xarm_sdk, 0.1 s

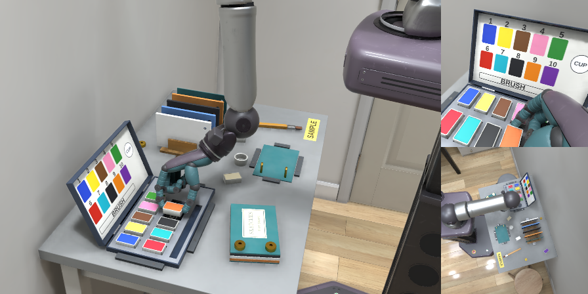R 436 247 37, -8 49 -87, 99 17 0, 24, tips 15 19 124, 15 72 126, 7 43 69, -10 41 61, -21 40 55. Base. Camera 27 931 705, 34 -77 -54, -90 -43 4
arm.set_servo_cartesian([435.6, 246.7, 37.1, 180.0, -30.1, 99.7])
arm.set_gripper_position(213)
arm.move_thumb(15.3, 18.8, 124.0)
arm.move_index(14.7, 72.3, 125.7)
arm.move_middle(6.6, 43.5, 68.6)
arm.move_ring(-9.6, 41.2, 60.8)
arm.move_little(-21.3, 40.0, 54.7)
base.move(0.0, 0.0, 0.0)

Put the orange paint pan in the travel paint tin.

arm.set_servo_cartesian([435.9, 245.6, 36.3, 180.0, -30.0, 99.7])
arm.set_gripper_position(79)
arm.move_thumb(15.2, 23.5, 123.8)
arm.move_index(15.7, 68.0, 124.7)
arm.move_middle(6.6, 43.5, 68.8)
arm.move_ring(-9.7, 41.0, 61.1)
arm.move_little(-21.0, 40.0, 54.5)
base.move(-0.2, 0.2, 0.0)
